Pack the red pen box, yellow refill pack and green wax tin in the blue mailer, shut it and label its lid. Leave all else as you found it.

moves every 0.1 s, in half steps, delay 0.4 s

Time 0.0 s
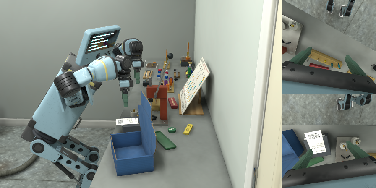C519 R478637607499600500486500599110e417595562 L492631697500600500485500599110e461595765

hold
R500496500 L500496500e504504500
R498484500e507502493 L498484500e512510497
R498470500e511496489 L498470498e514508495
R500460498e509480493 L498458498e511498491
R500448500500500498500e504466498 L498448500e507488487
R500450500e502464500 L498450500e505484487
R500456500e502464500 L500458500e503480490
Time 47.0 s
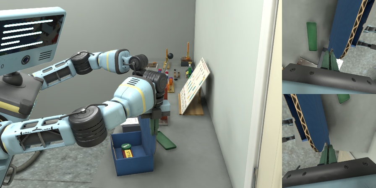C519 R513630500499600507598500521002e463591440 L499629567501600493402500479002e428579602

R494498501500524500500 L494500499500474500500
R492498501500532500504 L492500497500468500500
R490498501500536500500 L491500495500464500500
R490500499500538500500 L491500495502462500500
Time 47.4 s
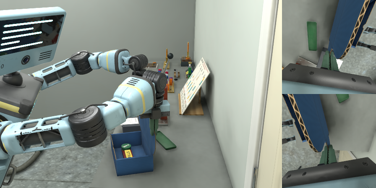C519 R512630500499600507599500515002e463591440 L498629567502600493404500473002e427578602

R488500501500538500500 L491500493502462500500
R488500501502538500500 L491500493500462498500
R488500503502538498500 L489500493500462498500
R488500503502538498500 L489502493500462498500
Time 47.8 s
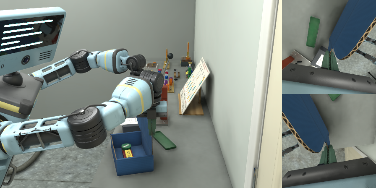C519 R510630500501600507600500490002e463591437 L496629566504600494414500450002e426577604

R488500503502538498500 L491502493502462496500
R488500503502538498500 L491502493502462496500
R488500505502538498500 L491502493500462496500
R488500505502538498500 L491502493500462496500
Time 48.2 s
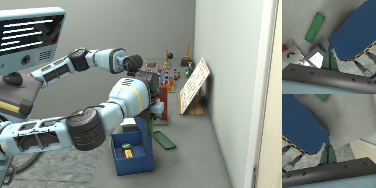C519 R508630501505600507593498463002e463591434 L494629565507600495431501428002e424575606

R488500505504538498500e497492490 L491502493500462496500
R488500505504538498500e497490492 L493502491500462496500
R488500505504538496500 L493504491499462494500
R486502505505538493500 L491504491501462492500e490480499
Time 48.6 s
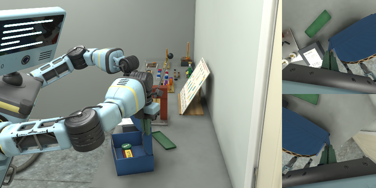C519 R505630502509599507579497439002e462590433 L492629563511599497453503412002e423573607

R486504503507538491500 L489506491501464490500e488476499
R484504504507536491500 L489506491499464488500
R484506504509534489500 L487508491498464484500
R482508504511534485500 L485510491500466480500
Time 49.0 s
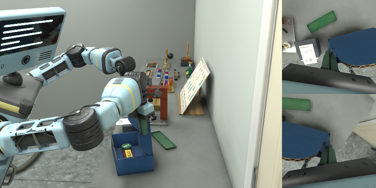C519 R502630503515599506559496420002e462589431 L490629561516599500479503402002e421570607

R480510502512532483500 L483512492500468478500
R480510500512530481500 L483514492500470476500
R480514500514528478500 L481518494499472474500e489490507
R478516498514526476500 L479522496501474470500e493504513
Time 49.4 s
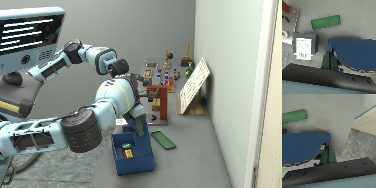C519 R499632504526596507537497407002e461589427 L487631558526596504504502400002e418565608

R478520496515522472500 L479526496503478468500e500516516
R477522494515518470500 L478528498503482468504e505522512
R479524494513512469500 L478530500505488465500e508516503
R481526492511508467500 L480532502508492465500
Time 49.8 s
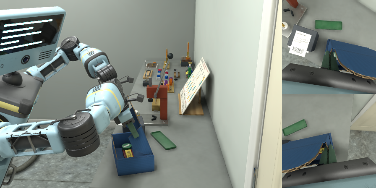C519 R494635505544589510518501402002e460590423 L483633555544590508524498403002e415563610

R483528490508504465500 L482534502510494465500
R485532489506500465500 L482538504512496465500
R487532491506500463500 L484538506514498464500
R489534491505500465500 L489538507515500466500
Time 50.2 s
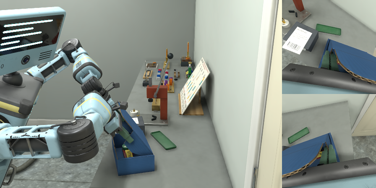C519 R489640505565575513512507401002e460593421 L479638553565575513529492405002e417566611

R491530493503500470500 L491532507511498471500
R490524497504500476500e507496527 L493528507510498477500
R490522499504500478500e508432556 L495524507510498479500e525532471
R488520503504498479500e507396586 L495522507508498481500e525530467
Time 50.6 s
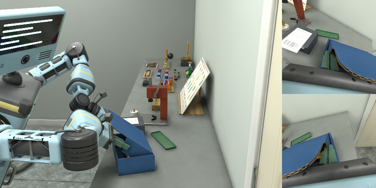C519 R485648504584552518516508402002e461601422 L475646553584552517525492403002e423572606

R492516499502498484500e494390601 L494518505506498483500
R497508494501498490500e488426576 L498512502505498489500
hold
R502494496499500506500 L502496504501496506500
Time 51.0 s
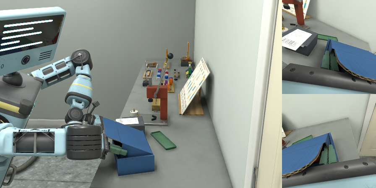C519 R484652504590539519518507402002e462591433 L473650553590539519523493403002e428579601

R504484498495500515500 L505486506498496516500
R508474499492498523500 L509478509497496526500
R510468499491498531500e475442454 L511472511495498535500e459446532
R514464499490498535500e474454444 L513468511496498539500
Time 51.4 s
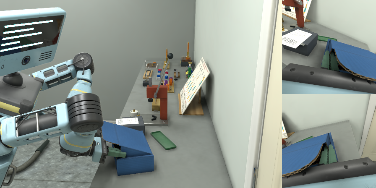C519 R484653503591536519518506402002e461581442 L473651553592536519523493403002e429580599

R514462499489498533500e478472442 L515468511496498539500e461460534
R514470499491498527500e483486455 L513474509497498532500e473486535
R510476499494498521520e489492469 L509482509498498524520e483500526
R506484499497498510500e494496481 L507490507499498514500
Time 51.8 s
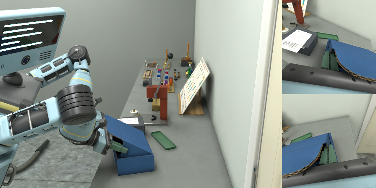C519 R485647503581556517518503402002e456570433 L475645553582556516522496403002e422570606

hold
hold
R500500500 L498498500
R479478496e495496488 L477478494
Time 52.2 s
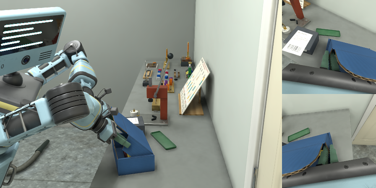C519 R487642503570570515520501402022e454568426 L477641555571569515522499402019e417568611

R453454489e489492475 L455454489
R457458488e492496479 L459458488
Re497498490 L479482496
hold
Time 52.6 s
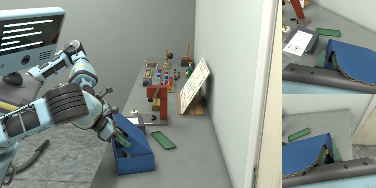C519 R486640503570569515520501402022e453568425 L475639554570569516523499403022e417567611

R504502502
L502500500
hold
R498500500 L500500498
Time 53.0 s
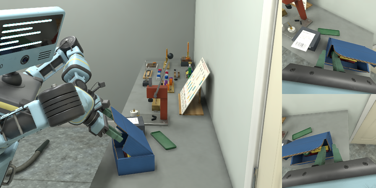C519 R481635501571569515520501402022e452567422 L469634553570569516523499403022e414563612

L500500498
R500500500
hold
hold
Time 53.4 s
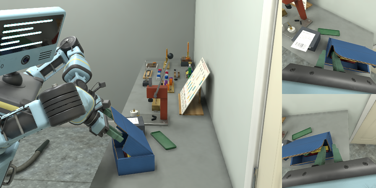C519 R480635501571569515520501402022e452567423 L470634553570569516523499403022e414563611

hold
R500496504494494501500 L493500511496502504500e489514529
R499492508488488501540 L486500524493506511478e477532555
R497486514482482500540 L484500536489508513500
R498484516476478498540e499492510 L486500540487508515500
R498482516474476499540e503500510 L492500539486508518500
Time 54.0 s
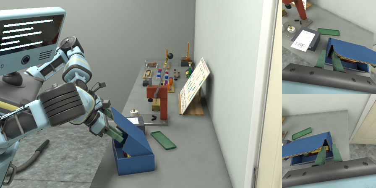C519 R480635501570569515520501402022e452567423 L470634553570569515522499403022e413564613

R498482516474474501540 L502498536484508520500
R498482518474472501536 L517498530480508520500
R496484519474472501500 L530498523478506520500
R496484519476472500500 L550498513478504518500
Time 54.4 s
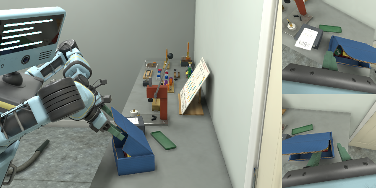C519 R480632504568571514534486407067e451565425 L466634561563577506517494402000e404569627

R498484518476472502500e501496514 L563498504480502516500e521516490
R498484518476472502500e507508513 L570502495480502516500e534514480
R496486519476472502500e506504516 L571506491478502516500e544520475
R496486521476472500500 L571510487478502516500
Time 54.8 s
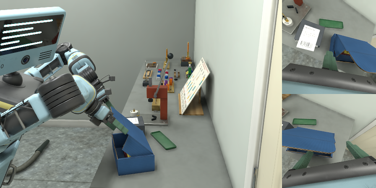C519 R479628508565575514552470420110e450561428 L471633567551585492514482403000e400574633

R496484521476472500500 L568512481478504516500
R494484521476470502500 L562522476478504516500
R496486519478470502500 L555528472477506514500
R496486519478470502500 L549534471479508514500
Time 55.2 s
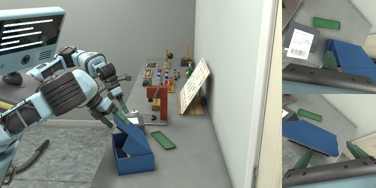C519 R479625512561578513568458439110e451561431 L486634566539589477516469406000e409579628

R496484519478470502500 L545538467479508512500
R496484519478470502500 L539542464479508512500
R496486519478470500500 L532542463479508512500
R498484516480468500500 L528540461481508510500
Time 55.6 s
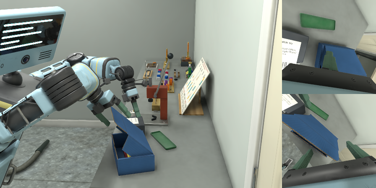C519 R478621517557581513579450464110e451559435 L499639561527588461517456412000e420588619

R498484516480468502500e493490515 L522538462485508510500
R500488516480470502500 L514532458491506507500
R506498518482472504500 L508524457496504504500
R524526516487482507500 L506520457498504504500
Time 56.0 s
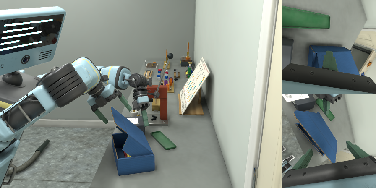C519 R477618521553584511585448491110e450558439 L507648553515583447517445418000e429600609

R544556514493492511500 L504522457499504506500
R551572511497498512500 L502520462
R545572509499500510500 L501514468500502504500
R519566504 L494510481
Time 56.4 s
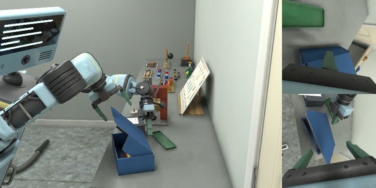C519 R478617524548587511585450516110e451559443 L510654544509581441516441421000e433605599

R496558500500500498500 L491506487
R484548498501502494500e504510504 L494502497
R486544497503502490500e502506504
R500546500504500483500e503506506
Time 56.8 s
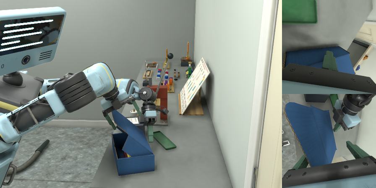C519 R488631526541591509589458519110e457569446 L510658536504581441517441421000e435607593

R514546503504500478500e505512512
R535538506505500471500e507518513
R551524509507502469500e506516518
R553506511508502465500
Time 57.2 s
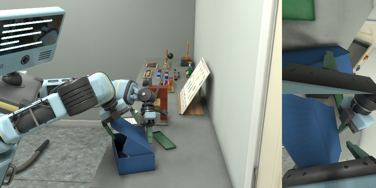C519 R484641526546588510587453518110e457570447 L510658536506581441517441421000e435607594

R547490509508502465500
R535486506507502471500
R524488504506500479500
R514494503503500488500
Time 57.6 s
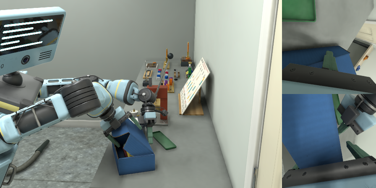C519 R490647527562577513575436516110e458573450 L510659536505581441517441421000e435607594

R506498499500500496500
R494500499499500506500
R483500496496500517500
R473502493495500527500
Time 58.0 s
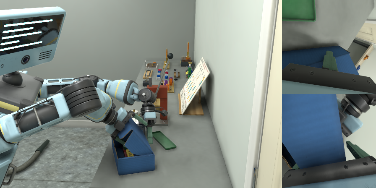C519 R497644528575564517562423513110e458574451 L509659536505581441517441421000e435607594

R465500492493500533500 L498500498
R457488490492500537500e491478489
R451474489490500539500e491478487
R445456490490500539500e490478483
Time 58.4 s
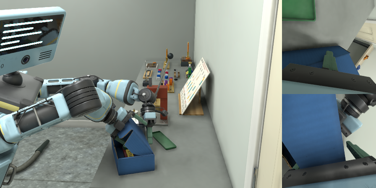C519 R494644528571569515568428515110e458572449 L509659535504581441517441421000e435607594

R442442488492500539500e488476483
R446436487492500535500
R459442490493498533466
R488456497494500525500
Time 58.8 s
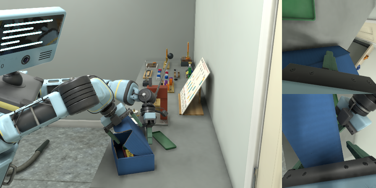C519 R485640526549587510585450518110e456568446 L509659535504581441517441421000e435607594

R512470503497500514500
R515486505499500506500
hold
hold
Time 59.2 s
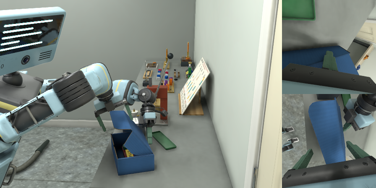C519 R475628524526596506594473520101e455565444 L509659535504581441517441421000e435607594

hold
hold
hold
hold
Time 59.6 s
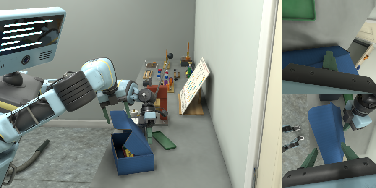C519 R477625524522597505595478520076e455565445 L509659535504581441517441421000e435607594

hold
R502500500 L500502502
hold
R502502500
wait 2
R515492505
R527486509500498500500
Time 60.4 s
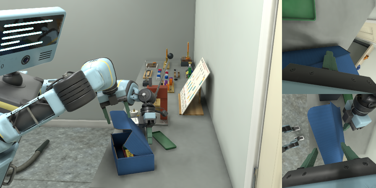C519 R478625524522597505595478520076e455566445 L509659535504581441517441421000e435607594

R531490511
R525498508
R508512503
R492526499
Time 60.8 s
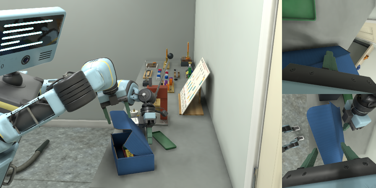C519 R480624525522597505595478520076e455566447 L509659535504581441517441421000e435607594

R484536498
R483538496
R483542496
R483546496e504508498
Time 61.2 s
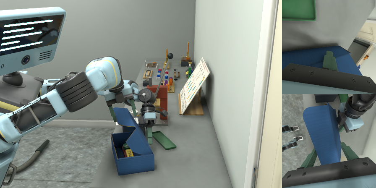C519 R483625526522597505595478521076e456568448 L509659536504581441517441421000e435607594

R488546497
R492544499
R502550500
R514554503
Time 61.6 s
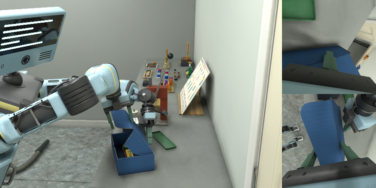C519 R479635525522597505595477521076e457570447 L509659535504581441517441421000e435607594

R527548505
R535540506
R529536505
hold
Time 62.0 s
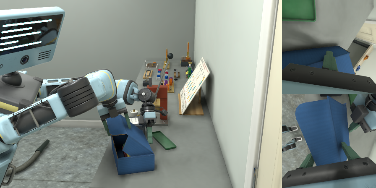C519 R477639525525597506594474521082e458571447 L510658536506581441517441421000e435607594

R508538501
hold
hold
hold
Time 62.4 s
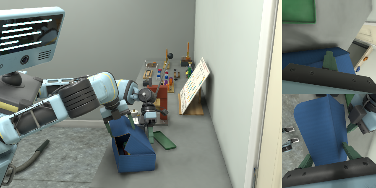C519 R482640526529595507593470521085e458572447 L510658536507581441517441421000e435607594

R500526500496502517500
R498518498497502512500
R496510498497502508490
R496506498497502506527
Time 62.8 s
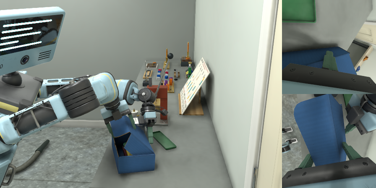C519 R482640526530595507593469521084e458572447 L510658536507581441517441421000e435607594

R494506497
hold
hold
hold
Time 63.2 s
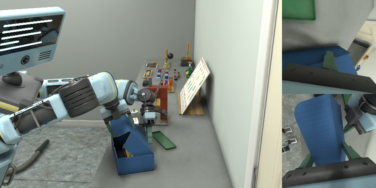C519 R482640526532594508592467521081e457571447 L509659536505581441517441421000e435607594

R500500502500500502500
R498496500
R494478499
R490456497500500502500
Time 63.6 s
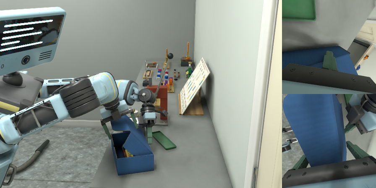C519 R481640526529595506593470521110e458572447 L509659535504581441517441421000e435607594

R486432497
R483418496498500504500e481462494
R492414499499500506500e480462500
R506420501499500508466
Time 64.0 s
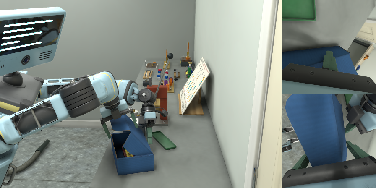C519 R481637526528596506593471521110e457570446 L509659535504581441517441421000e435607594

R525448506499500508500
R533478507499500506500
R525498506
hold
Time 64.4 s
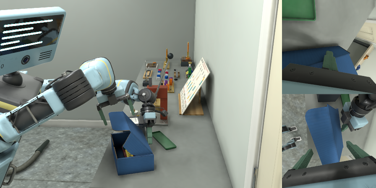C519 R478620525525597506594474521109e453563446 L509659535504581441517441421000e435607594

hold
hold
R502520502
R500538502
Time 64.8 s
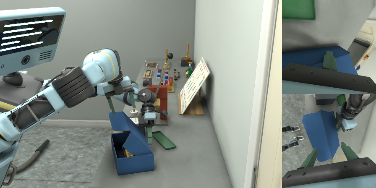C519 R484615526522597505595478521076e454563448 L509659536504581441517441421000e435607594

R496546502
R494544501
R490542499
R486538497
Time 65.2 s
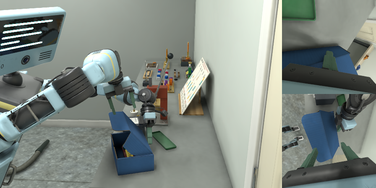C519 R484618526522597505595478521076e454565448 L509659535504581441517441421000e435607594

R483542496
R483548496e504508498
R488550497
R492550499
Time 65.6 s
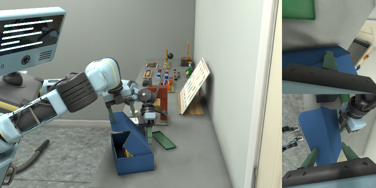C519 R482627526522597505595477521076e456568448 L509659535504581441517441421000e435607594

R498550500
R506544501
R519530504
R527514505
